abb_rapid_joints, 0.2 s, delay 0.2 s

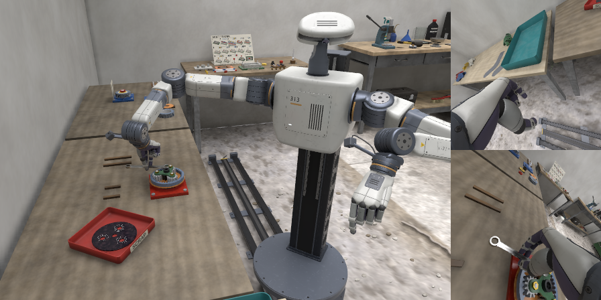R joints 104 68 -120 86 -89 112 -10, 417 -528 74, -5 0 -100, -90 -43 4, 8, tips 15 33 125, 24 56 125, 7 56 124, -10 43 56, -22 42 51. L joints 65 71 -56 126 65 -75 43, 497 274 163, 0 0 -100, -99 17 0, 32, tips 15 -14 124, 15 -79 126, 6 -43 74, -9 -40 66, -21 -39 60. Torso joints 609. Base. Camera 1263 345 705, -77 -47 -44, -52 86 -1
T_ROB_R: MoveAbsJ [103.5,67.9,-119.6,86.1,-89.4,112.5,-10.4], vmax, fine, tool0;
T_ROB_R: g_MoveTo 8.3;
T_ROB_R: Set_thumb [14.6,32.8,124.7];
T_ROB_R: Set_index [23.7,55.8,124.9];
T_ROB_R: Set_middle [7.1,56.5,124.4];
T_ROB_R: Set_ring [-10.0,43.0,55.8];
T_ROB_R: Set_little [-22.3,41.7,51.2];
T_ROB_L: MoveAbsJ [64.7,70.9,-55.5,125.6,64.8,-75.3,42.6], vmax, fine, tool0;
T_ROB_L: g_MoveTo 31.9;
T_ROB_L: Set_thumb [14.6,-14.3,124.4];
T_ROB_L: Set_index [15.0,-79.2,125.6];
T_ROB_L: Set_middle [6.0,-43.2,74.0];
T_ROB_L: Set_ring [-9.5,-40.2,65.8];
T_ROB_L: Set_little [-21.1,-38.9,59.8];
Set_torso [609.2];
Set_base [0.0,0.0,0.0];

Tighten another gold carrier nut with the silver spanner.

T_ROB_R: MoveAbsJ [102.9,70.5,-118.6,84.3,-84.8,113.7,-3.5], vmax, fine, tool0;
T_ROB_R: g_MoveTo 0.0;
T_ROB_R: Set_thumb [15.4,52.5,117.7];
T_ROB_R: Set_index [22.2,48.7,122.1];
T_ROB_R: Set_middle [5.6,46.9,119.6];
T_ROB_R: Set_ring [-10.0,43.1,56.2];
T_ROB_R: Set_little [-21.7,41.9,51.9];
T_ROB_L: g_MoveTo 32.1;
T_ROB_L: Set_thumb [14.8,-13.8,124.9];
T_ROB_L: Set_index [15.0,-79.4,125.7];
T_ROB_L: Set_middle [6.0,-43.3,74.0];
T_ROB_L: Set_ring [-9.5,-40.4,65.7];
T_ROB_L: Set_little [-20.9,-38.9,59.9];
Set_base [0.0,0.1,0.0];
